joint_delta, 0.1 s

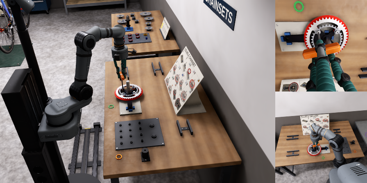R joints -36 -7 10 95 -26 89 153, 423 308 189, 0 0 -100, -69 72 0, 27. Torso joints 718. Base. Camera 455 -1169 1070, 3 82 -57, 100 -8 -5

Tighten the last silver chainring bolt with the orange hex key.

R487521503496497508583473
